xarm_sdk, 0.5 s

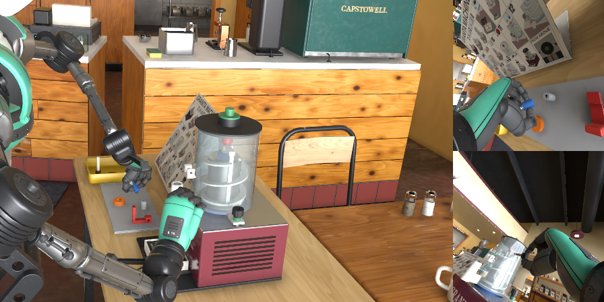R 414 -231 273, 55 82 -14, 8 11 99, 2, tips 15 36 124, 16 60 125, 7 45 62, -10 43 56, -22 42 51. L 400 291 55, -15 22 -96, -83 -55 0, 6, tips 18 -31 106, 19 -59 108, 7 -44 67, -10 -41 60, -22 -40 54. Base. Camera 117 -1238 790, 32 88 -36, 95 -32 8
right.set_servo_cartesian([414.3, -230.6, 273.2, 97.8, -0.3, 146.3])
right.set_gripper_position(21)
right.move_thumb(15.4, 35.6, 123.8)
right.move_index(15.5, 60.4, 125.3)
right.move_middle(6.7, 45.4, 62.2)
right.move_ring(-10.1, 43.2, 55.7)
right.move_little(-21.9, 41.7, 50.7)
left.set_servo_cartesian([399.6, 290.5, 54.6, 179.8, 15.5, -56.6])
left.set_gripper_position(53)
left.move_thumb(17.6, -30.8, 105.9)
left.move_index(18.6, -59.4, 108.0)
left.move_middle(6.5, -44.3, 67.4)
left.move_ring(-10.3, -41.2, 59.8)
left.move_little(-22.0, -40.2, 54.4)
base.move(0.0, 0.0, 0.0)

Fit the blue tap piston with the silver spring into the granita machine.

right.set_servo_cartesian([414.2, -230.6, 273.2, 97.8, -0.3, 146.3])
right.set_gripper_position(0)
right.move_thumb(16.5, 47.2, 119.9)
right.move_index(17.7, 47.7, 120.8)
right.move_middle(6.6, 45.5, 62.2)
right.move_ring(-10.2, 43.5, 55.5)
right.move_little(-21.5, 41.7, 50.7)
left.set_servo_cartesian([393.4, 301.8, 59.6, 181.5, 17.0, -69.2])
left.set_gripper_position(32)
left.move_thumb(17.5, -31.7, 105.1)
left.move_index(18.8, -56.5, 106.4)
left.move_middle(6.0, -44.3, 66.8)
left.move_ring(-10.4, -41.2, 59.8)
left.move_little(-21.6, -40.2, 54.5)
